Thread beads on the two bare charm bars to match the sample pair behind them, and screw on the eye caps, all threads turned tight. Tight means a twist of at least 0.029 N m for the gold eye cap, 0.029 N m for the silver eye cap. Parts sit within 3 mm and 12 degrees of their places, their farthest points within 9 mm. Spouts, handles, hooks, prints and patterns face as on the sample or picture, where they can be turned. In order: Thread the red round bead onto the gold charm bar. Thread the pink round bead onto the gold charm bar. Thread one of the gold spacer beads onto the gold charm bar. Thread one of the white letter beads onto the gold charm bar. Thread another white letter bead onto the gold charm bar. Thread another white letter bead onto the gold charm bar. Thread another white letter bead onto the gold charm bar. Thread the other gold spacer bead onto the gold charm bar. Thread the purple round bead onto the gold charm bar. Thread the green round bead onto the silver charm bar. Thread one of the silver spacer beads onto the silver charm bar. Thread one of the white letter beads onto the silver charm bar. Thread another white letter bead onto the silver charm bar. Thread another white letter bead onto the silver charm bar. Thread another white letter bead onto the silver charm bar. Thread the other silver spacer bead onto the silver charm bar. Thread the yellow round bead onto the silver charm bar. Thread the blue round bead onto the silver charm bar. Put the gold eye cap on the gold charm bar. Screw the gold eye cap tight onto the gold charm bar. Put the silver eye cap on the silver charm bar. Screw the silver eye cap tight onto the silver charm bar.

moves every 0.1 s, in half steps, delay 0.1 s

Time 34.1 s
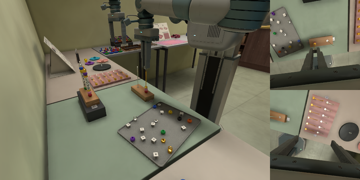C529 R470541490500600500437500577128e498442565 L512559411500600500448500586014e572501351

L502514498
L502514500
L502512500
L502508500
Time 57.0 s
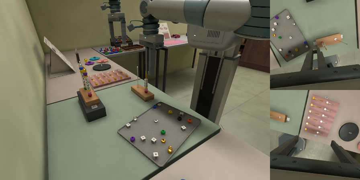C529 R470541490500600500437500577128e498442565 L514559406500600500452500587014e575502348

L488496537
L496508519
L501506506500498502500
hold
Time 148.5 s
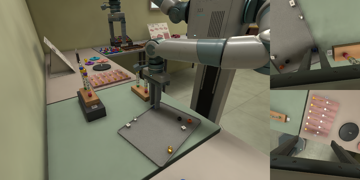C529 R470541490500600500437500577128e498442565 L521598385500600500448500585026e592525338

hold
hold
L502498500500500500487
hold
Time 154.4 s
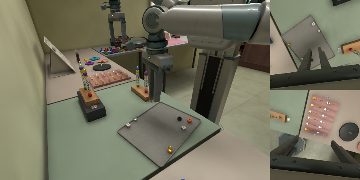C529 R470541490500600500437500577128e498442565 L519574356500600501465499593026e602509329

L533542374498510500500
L531550378498508500500
L529558392498506500500
L523562413498506500500
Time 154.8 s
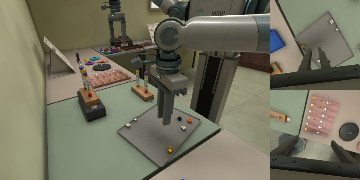C529 R470541490500600500437500577128e498442565 L525583331500600501470499595026e610513326

L516556444
L509544471
L505524487
hold
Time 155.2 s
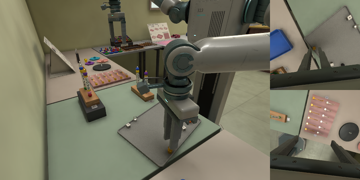C529 R470541490500600500437500577128e498442565 L526591324500600500472500596026e612517325

hold
hold
L502508502
L502518502
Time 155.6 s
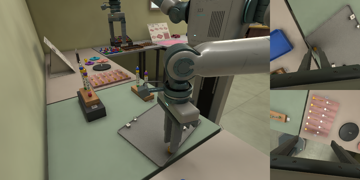C529 R471540490500600500437500577128e498442565 L527592324500600500472500596026e612517325

L502526502
L500526502
L500522502
L502516502
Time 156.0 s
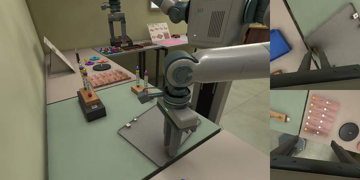C529 R470541490500600500437500577128e498442565 L526598324500600500472500596026e611519326

hold
hold
hold
L502498500500500502484
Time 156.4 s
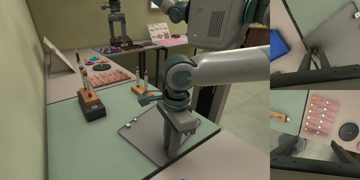C529 R471541490500600500437500577128e498442565 L527598324500600500472500596022e611520326

hold
hold
hold
L502488500500500500496
L502466502500500500505
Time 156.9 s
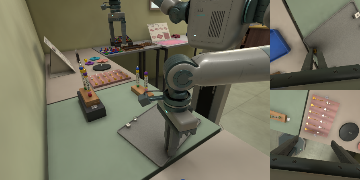C529 R470541490500600500437500577128e498442565 L527598324500600500472500596014e612520326

L499440512500498500500
L497420532500496500500
L494414559500492500500
L489418584500490500500
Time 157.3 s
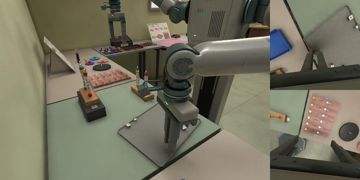C529 R471540490500600500437500577128e498442565 L526586329499600500470500595014e612514325

L485428602502488500500
L484440612502486498500
L484446616502486498500
L484452618502486500500
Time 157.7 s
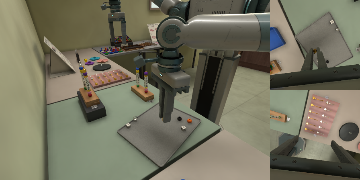C529 R470541490500600500437500577128e498442565 L523576345500600500463500593014e606510327

L483454621502484500500
L483456623502484500500
L483456621500484500500
L483458621500484500500
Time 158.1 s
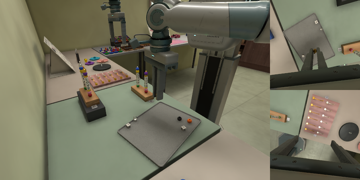C529 R470541490500600500437500577128e498442565 L519568368500600500454500589014e596507332

L485456620500484500500
L485456620502484500500
L485458620502486500500
L485458620502486500500
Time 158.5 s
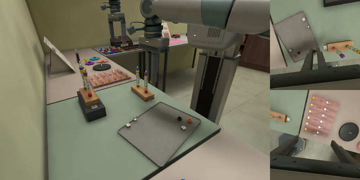C529 R470541490500600500437500577128e498442565 L516561387500600500446500584014e584503340

L484464614500488500500
L485474604500490500500
L491490581
L496506553
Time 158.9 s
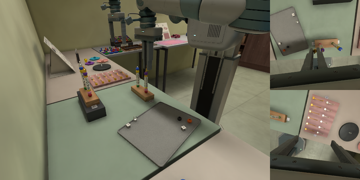C529 R470541490500600500437500577128e498442565 L513556408500600500440501580014e573500350

L499512526502498502500
L501510510
hold
hold
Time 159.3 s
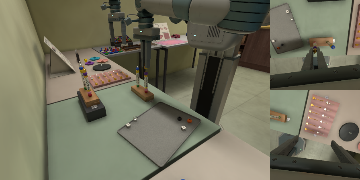C529 R470541490500600500437500577128e498442565 L512558411500600500439500579014e572501351

hold
L504504500
L504510500
L504514500
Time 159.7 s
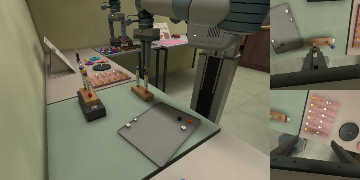C529 R470541490500600500437500577128e498442565 L512558411500600500439499580014e572502351

L504514500
L502514500
L502512500
hold
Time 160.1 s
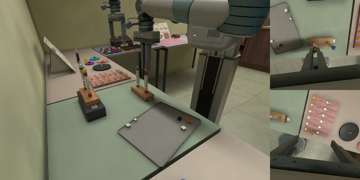C529 R470541490500600500437500577128e498442565 L512561411500600500439500580014e572503351

hold
L502500502
hold
hold
L502500502500536500500
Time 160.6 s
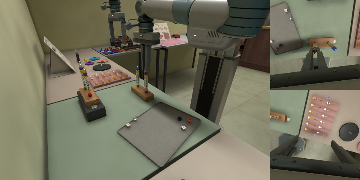C529 R470541490500600500437500577128e498442565 L512562411500600500439500580014e572504351

L502500502500572500500
L502500502500598500500
L502500502500606500500
L502500502500608502500
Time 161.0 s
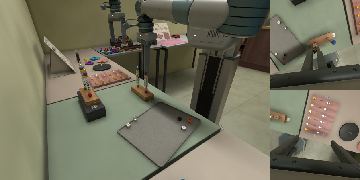C529 R470541490500600500437500577128e498442565 L512562411500600500492500600014e572503351

L502500502500608502500
L502500502500608500500
L502500502500604500500
L502500502500574500500
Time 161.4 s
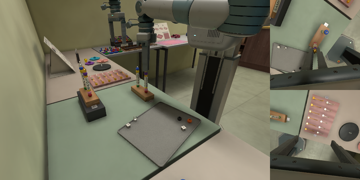C529 R470541490500600500437500577128e498442565 L512562411500600500552500586014e572503351

hold
hold
hold
hold
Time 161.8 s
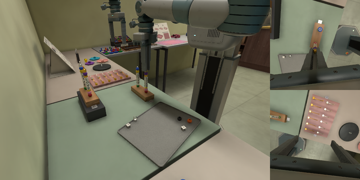C529 R470541490500600500437500577128e498442565 L512562411500600499560500580014e572502351

L502500502502500500510
L502500502502500500506
hold
hold
L504498500500494502500
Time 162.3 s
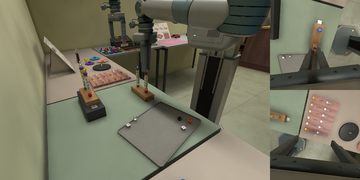C529 R470541490500600500437500577128e498442565 L512562411500600500560500580020e572503351

L504498500500456502500
L502498500500412500500
L502498500500380500500
L502498500500370500500
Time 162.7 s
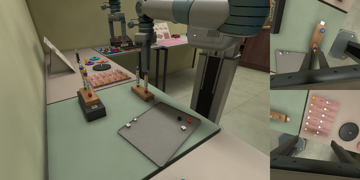C529 R470540490500600500437500577128e498442565 L512562411500600500532500595020e572503351

L504498500500366500500
L504498500500366500500
L504498500500366500500
L502498500500366500500
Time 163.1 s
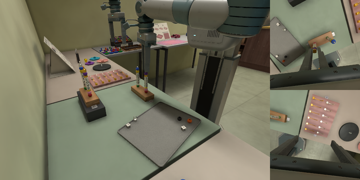C529 R470541490500600500437500577128e498442565 L512562411500600500454500589020e572503351

L502498500500366500500
L502498500500366500500
L504498500500366500500
L504498500500366500500
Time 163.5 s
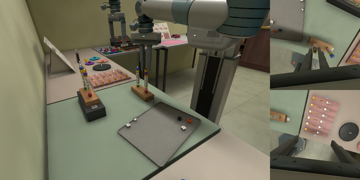C529 R470541490500600500437500577128e498442565 L512562411500600500402500518020e572504351

L504498500500366502500
L504498500500364502500
L504498500500364500500
L502498500500366500500e496514504
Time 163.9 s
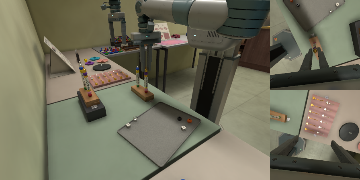C529 R470541490500600500437500577128e498442565 L512562411500600500419500441020e572504351

L502498502500366500500
L502498502500366500500
L502498500500366502500
L504498500500366500500
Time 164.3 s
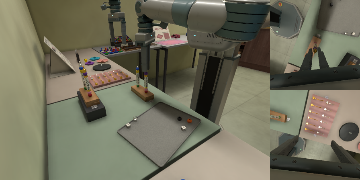C529 R470541490500600500437500577128e498443565 L512562411500600500477500403020e572506352

L504498500500366500500
L502498500500366500500
L502498500500366500500e502490498
L502498500500364500500e498476500
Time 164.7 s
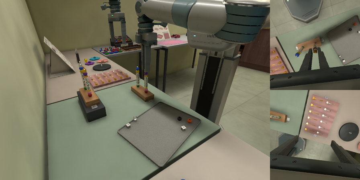C529 R470541490500600500437500577128e498443565 L512562411500600500563500422020e572507352

L504498500500364500500
L504500500500366500500
L504498500500366500500
L502498500500370500500
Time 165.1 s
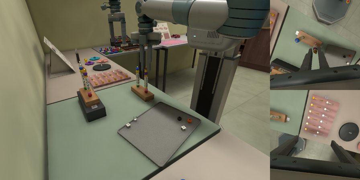C529 R470541490500600500437500577128e498443565 L512562411500600500600500492020e572504351

L502502500500396500500
L502504500500430500500
L504504500500464500500
hold
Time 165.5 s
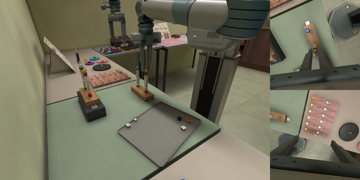C529 R470541490500600500437500577128e498443565 L512562411500600500592500539020e572505351

L504498500500496500500
L502498500500500500488
L502498500500500500500
hold
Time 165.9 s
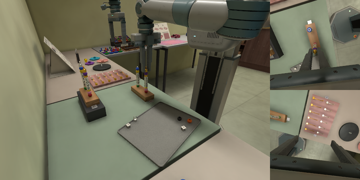C529 R470541490500600500437500577128e498443565 L512563411500600500590500543014e572505351

hold
L504498500500508500500
L504498500500546500500
L504498500500590500500
L504498500500620500500
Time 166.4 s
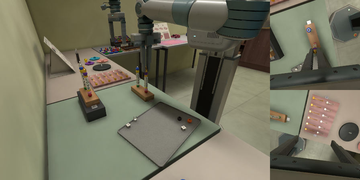C529 R470541490500600500437500577128e498443565 L512563411500600500596500529014e572505351

L502498500500632500500
L502498500500636502500
L502498500500638502500
L502498500500638502500
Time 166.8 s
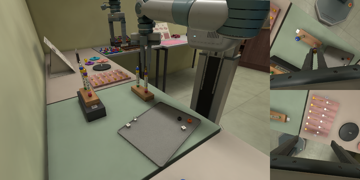C529 R470541490500600500437500577128e498443565 L512563411500600500588500452014e572504351

L502498500500638500500
L502498500500638500500
L502498502500638502500
L502498502500636502500
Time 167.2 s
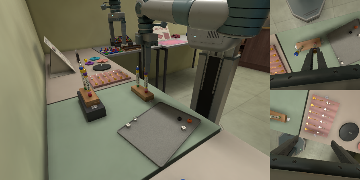C529 R470541490500600500437500577128e498443565 L512563411500600500514500401014e572504351

L500498502500636502500
L500498502500638500500
L502498502500638500500
L502498502502638500500
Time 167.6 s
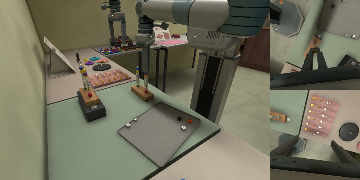C529 R471541490500600500437500577128e498443565 L512563411500600500445500417014e572503351

L502498502502638500500
L502498504502638500500
L502498504500636500500
L502498504500636500500
